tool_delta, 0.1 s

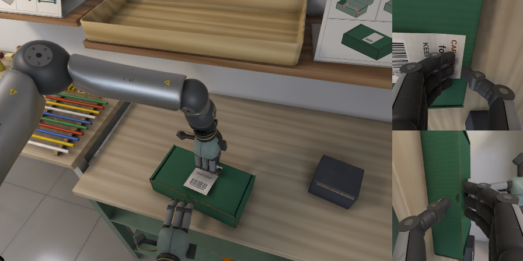R -76 685 317, 17 23 96, 8 -97 22, 19, tips 0 -19 145, 23 17 146, 0 17 147, -23 16 147. L 17 668 456, 14 99 4, 46 -10 88, 11, tips 0 15 145, 23 -13 146, 0 -14 147, -23 -14 147. Base. Camera 763, -4 75 66, 100 6 0

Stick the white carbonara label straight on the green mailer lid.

R498484514500500500499t500500500i500500500m500501500r500499500 L501497507501499500501t500501500i500479506m500500500r500500500
